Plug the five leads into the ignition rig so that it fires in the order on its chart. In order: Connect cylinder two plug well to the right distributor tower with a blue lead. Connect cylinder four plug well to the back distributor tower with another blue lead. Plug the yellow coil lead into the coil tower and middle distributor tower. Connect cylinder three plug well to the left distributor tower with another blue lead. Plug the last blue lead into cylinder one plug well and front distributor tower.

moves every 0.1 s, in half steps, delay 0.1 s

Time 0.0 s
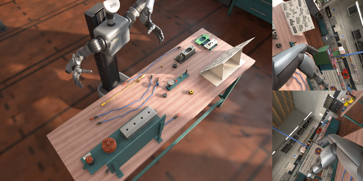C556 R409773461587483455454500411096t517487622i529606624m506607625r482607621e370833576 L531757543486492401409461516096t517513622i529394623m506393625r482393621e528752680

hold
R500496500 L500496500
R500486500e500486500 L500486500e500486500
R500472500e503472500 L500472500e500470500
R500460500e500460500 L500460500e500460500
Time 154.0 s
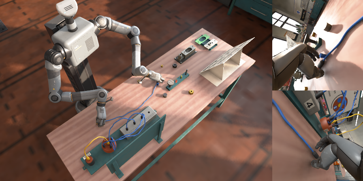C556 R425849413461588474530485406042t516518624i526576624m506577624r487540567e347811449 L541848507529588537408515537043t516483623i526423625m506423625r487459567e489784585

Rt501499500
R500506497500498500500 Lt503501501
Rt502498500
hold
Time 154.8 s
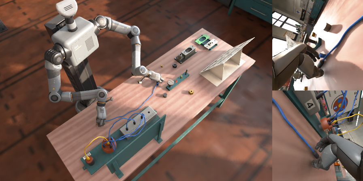C556 R426849414461588474530486406038t515518623i526574624m506573624r487540567e347811449 L541848507529588537408514537036t515481624i526428625m506428625r487459567e490783584

R498508496t502504500i500496500m500495500 L503508500t502495500i499507500m500506500
Ri500496500m500495500 L503510500t502494500i499507500m500506500
Rt502504501i500496500m500495500 Lt502494500i499507500m500506500
R498510496i500496500m500495500 L503510500t502493500i499507500m500506500
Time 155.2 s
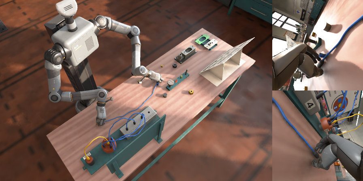C556 R425849414461588474530486406031t515520623i526569624m506567624r487540567e347811449 L541849507529588537408515537026t515478624i525436625m506435625r487459567e490783584

Rt502504500i500496500m500495500 L503510500t502492499i499507499m500506499
Rt502506500i500496500m500495500 L503510500t503492499i499508499m500506499
R498512496i500496500m500495500 L503510500t503493500i499507500m500506500
Rt503506500i500495500m500495500 Lt502499500i500501500
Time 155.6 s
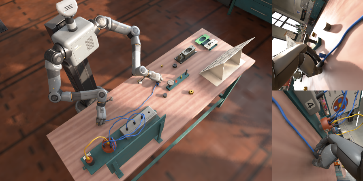C556 R426849414461588474530486406023t514523623i525564625m506561624r487540567e347811449 L541849507529588537408515537013t515473624i524444625m506443624r487459567e490783584

Rt503507500i500501500m500501500 Lm500505500
Rt503507500i500501500 Lt502492499i499507498m500502499
Rt503507500i500502500 Lt503483496i499512496m500505497r500500497
Rt503507500 Lt504475492i499516494m500508495
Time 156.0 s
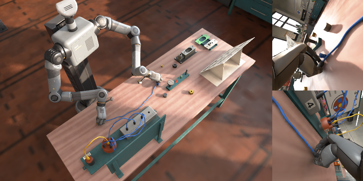C556 R425849414461588474530485406018t513527624i525564625m506561624r487540567e347811449 L541849507530588537408515537011t515472624i524444626m506446625r487459567e490783584

R498508496t503508500 Lt505474491i499516493m500509494r500500497
Rt504508500 Lt505474491i499517493m500510494r500500497
Rt503507500 Lm500509495r500500497
Rt503508499 L499510502502500501500i499518493r500500497
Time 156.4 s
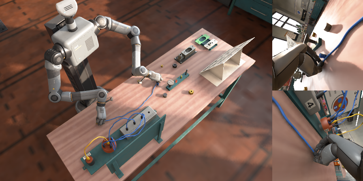C556 R425849414461588474531485406013t514533624i525564625m506561624r487540567e346811449 L541849507530588537408516537008t514470623i524445626m506447623r487459562e490783584

Rt503507498i500497499m500498499
Rt504514495i499493498m500493497r500500497 L500510500r500500497
Rt505522491i499489496m500489495
Rt505523490i499488496m500489495r500500497
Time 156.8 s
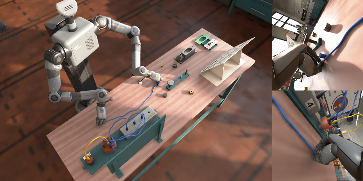C556 R425850413461588473530485406009t515536623i525563624m506561624r487540565e346811449 L541849507530588537408516537008t514470623i524445626m506447623r487459559e490783584

Rt504522491r500500497 Li499517493m500508496r500499498
Rr500500497
Rr500500497
Lr500499499
R501504498r500500497 L499508502
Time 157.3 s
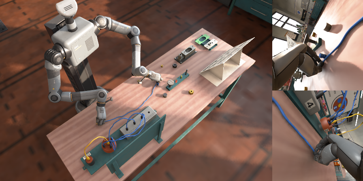C556 R425850413461588473531485406009t514537623i525563624m506561624r487540561e346811449 L541849507530588537408516536008t514470623i524445626m506447623r487458557e490783584

R501494498 L496498502
R503480500 L495484503
R503462500t504518493i499490497m500490496r500501499 L495466503
R503452503501502496500t503515495i499491498m500492497r500501499 L493452502499500502500
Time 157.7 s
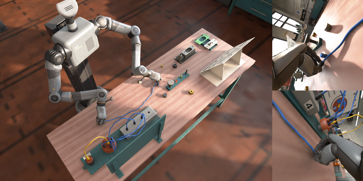C556 R426847413461588474531485406009t514537623i525563624m506561624r487540558e346811449 L540846508529588538408515537007t514470623i524445626m506447623r486458556e490783585

R505444504499506486500r500501499e498496493 L491438498490502505500
R506440502500508476500r500501499 L495430493484502510500
R506446502499510470500r500501499 L498430487475504513500
R506454502499512467500 L500432482471504515500e505466531
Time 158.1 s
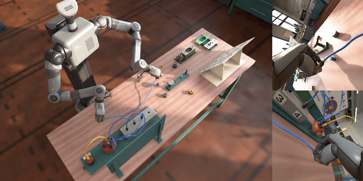C556 R427834414472593475524482405009t515536623i525563625m506560624r487542557e346810448 L539833506525592529408514537007t514470623i524445626m506447623r486458556e491778590

R504458501497512466500 L498438477470504516500t506474491i498518493m500507497e505468525
R504462501497510466500 L497446473469506518500
R501468498497510466500 L492458467469506518500
R498470493497510466500 L487466460470504516500
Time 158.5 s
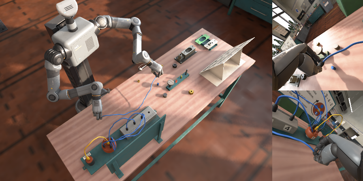C556 R429825414495597475510476403009t515536623i525563625m506560624r486542556e343811451 L538820500514599506408511538007t514470624i524445626m506447624r486458556e492772597

R496472489499510467500 L481474455470504516500
R493474486499512467500 L478482449470506516500
R492474482497512466500e472500518 L477488446470506516500
R490476481497510466500e469498518 L477490446469506518500
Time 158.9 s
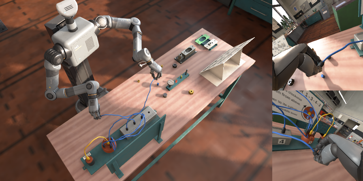C556 R429819411517595474495474404009t515536623i525563625m506560624r486542556e338813456 L533815489501599483408508540007t514470624i524445626m506448624r486458556e491773597

R488478477497510466500e471500522 L475494447467504517500
R487480475497512466500e472502526 L473498445469504515500
R485482474497512466500e472500526 L474500444470506516500
R485482471500510466500 L476502442470506516500
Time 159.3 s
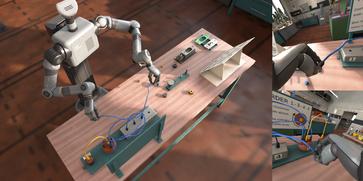C556 R427814406539587470481476405009t515536623i525563625m506560624r486542556e332813460 L527813476487591460409505542007t514470624i524445626m506448624r486458556e490778595

R486484470500510466500 L474504444467504517500
R485484469497512466500t502515495r500501500 L474502444467504517500
R487484466497512466500 L474498444470506516500t507474491i498519492m500506497e488530477
R492486464497510466500 L474498444470506516500e488528474
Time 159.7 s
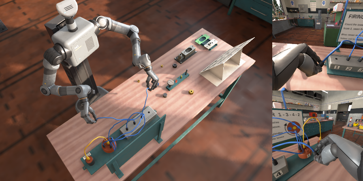C556 R424810399558574466467482407009t514536623i525563625m506560624r486543556e327813467 L521813463474576441410504544007t514470624i524445626m506448624r486458556e487785590

R494490461497512466500 L477500441469504515500e486532467
R501494456497512466500 L482502435470504516500e483534459
R513498451498510469500 L493508431474504515500e487526447
R526504446499508473500 L506514431478504510500e492514438
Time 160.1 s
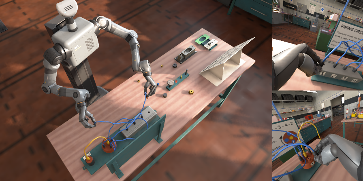C556 R424807389571557459456491411009t514536623i525563625m506560624r486543556e327815472 L516812448463557427412503547007t515470624i524445626m506448624r486458556e485792582

R534512448500506482500 L518520436486502507500
R539516454499504489500t503516495i499491497 L523518443492500503500
R538516462498502493500t503518494i499490496m500491496e539506476 L522518453495500503500
R532512469498502496500t503515495i499491497m500492497e531502476 L520514462496500502500
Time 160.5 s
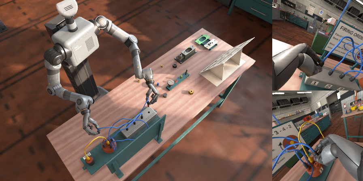C556 R433809378577547456452496412009t514536623i525563625m506560624r486543556e337817469 L520816434458548423413503549007t515470624i524445626m506448624r486458556e484793569

R524508478500502497500e526502482 L515510470497500500500
R517506486500502497500i499492497 L510508479
R509504492 L506504490
L501500498500500500500m500505498
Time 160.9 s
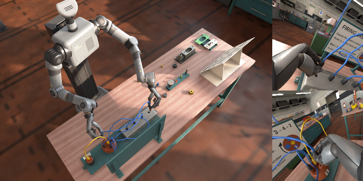C556 R438811373577545455451497413009t514536623i525562624m506560624r486543556e343818465 L523818428458546422413503549007t515470624i524445626m506448624r486458556e485790560

hold
hold
hold
hold
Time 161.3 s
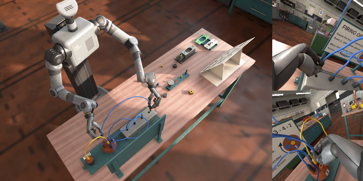C556 R438811373577545455451497413009t514536623i525562624m506560624r486543556e343818465 L523818428458546422413503549007t515470624i524445626m506448624r486458556e485789560

hold
hold
hold
hold
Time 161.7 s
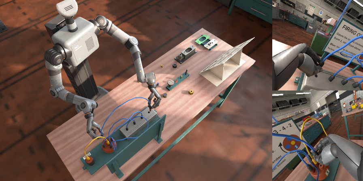C556 R438811373577545455451497413009t514536623i525562624m506560624r486543556e343818465 L523818428458546422413503549007t515470624i524445626m506448624r486458556e485789560

hold
hold
hold
hold
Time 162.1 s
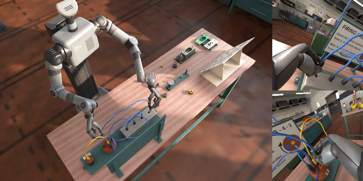C556 R438811373577545455451497413009t514536623i525562624m506560624r486543556e343818465 L523818428458546422413503549007t515470624i524445626m506448624r486458556e485789560

Li498520491m500504498
hold
hold
hold
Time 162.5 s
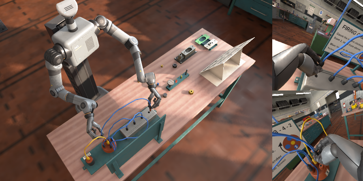C556 R438811373577545455451497413009t514536623i525562624m506560624r486543556e343818465 L523818428458546422413503549007t515470624i524445626m506448624r486458556e485789560

hold
hold
hold
R504506501502500501500 L495502496503500503500
R508516499 L492506493507500504500
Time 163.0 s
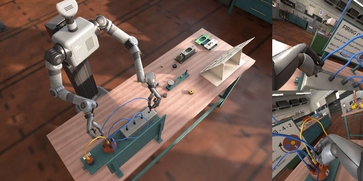C556 R438811373577545455451497413009t514536623i525562624m506560624r486543556e343818465 L523818428458546422413503549007t515470624i524445626m506448624r486458556e485789560

R511524499503500500500 L491508492509500505500
R511528499 L491510492509500505500
R506530500502500501500 L494512495506500502500
R502530501 L498512499
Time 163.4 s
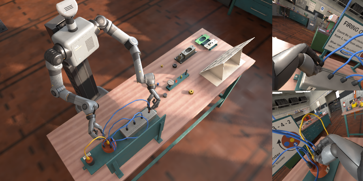C556 R440816373577547456451498413009t514536623i525562624m506560624r486543556e345818466 L521820427456549425413497549007t515470624i524445626m506448624r486458556e485789558

R499524502e496498502 L500510500t506474491m500503499
R500516500 L498510499
R500510500 L497510500
R500508500 L499508502
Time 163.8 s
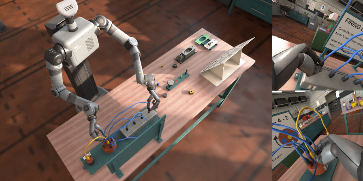C556 R440822373576547456451498413009t514536623i525562624m506560624r486543556e345818466 L521823426456550425413496549007t514470624i524445626m506448624r486458556e485789557

R500506500 L502506501
R498506499 L501504498
Rt503514496m500492496
L500500500
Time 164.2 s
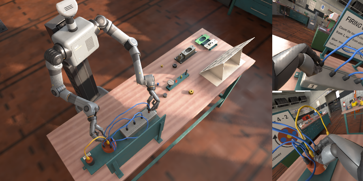C556 R440823373577547456451498413009t514536623i525562624m506560624r486543556e345818467 L521824426456550425413496549007t514470624i524445626m506448624r486458556e484789556

R500502500 L500500500
hold
hold
hold
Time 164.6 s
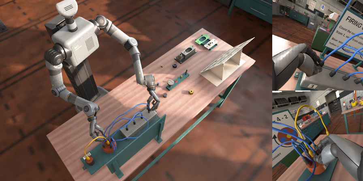C556 R440823373577547456451498413009t514535624i525562624m506560624r486543556e345819467 L520824426456550425413496549007t514470624i524445626m506448624r486458556e484789556

hold
L500500497
hold
hold
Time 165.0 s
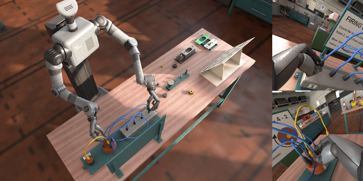C556 R440823373577547456451498413009t514535624i525562624m506560624r486543556e345819467 L520824426456550425413496549007t515470624i524445626m506448624r486458556e484789556

hold
hold
hold
hold
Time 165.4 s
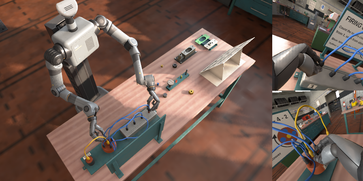C556 R440823373577547456451498413009t514535624i525562624m506560624r486543556e345819467 L520824426456550425413496549007t515470624i524445626m506448624r486458556e484789556

R500504500 L500504500
R500506500 L500508500
R500508500t502516495i500493498 L498514499
R500510500 L498516499
R500512500t502518494i499492498m500491496 L500516500
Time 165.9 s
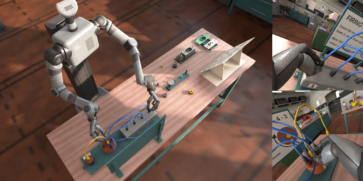C556 R440824373577547456451498413009t514535624i525562624m506560624r486543556e345819467 L520826426456550425413496549007t515470624i524445626m506448624r486458556e484789556

R500514500t502519493i499490497m500490495 L500518500
R501516498t503521492i499489496m500488494 L500518497
R501516498 L500516497
hold
